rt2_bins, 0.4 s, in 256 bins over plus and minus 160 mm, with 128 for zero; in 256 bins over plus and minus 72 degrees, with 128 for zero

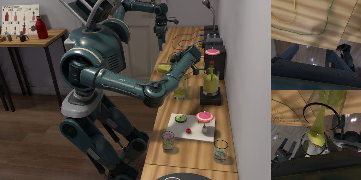R 361 128 151, -56 55 -62, -27 -83 -49, 55. L 281 390 182, 0 0 -100, 0 -100 0, 110. Base. Camera 531 -1125 742, -24 84 -49, 97 23 -8

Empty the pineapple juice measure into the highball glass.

0 128 128 133 135 145 128 153 128 128 128 128 128 128 0 128 128 128
